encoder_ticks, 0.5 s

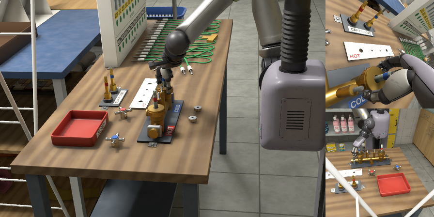R joints 170 22 14 127 -74 -61 115, 422 -222 882, -1 0 -100, 51 -86 0, 47, tips 13 10 104, 20 70 105, 6 69 105, -8 35 48. Torso joints 595. Base. Camera 168 1147 1495, 17 -88 -44, -99 -16 -6
3977,2296,2207,3492,1207,1355,3358,47,13,10,104,20,70,105,6,69,105,-8,35,48,595,0,0,2048

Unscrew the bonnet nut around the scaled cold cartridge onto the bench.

3990,2836,2318,3569,919,1272,2806,32,13,26,102,19,59,104,6,60,104,-8,36,47,594,0,0,2048
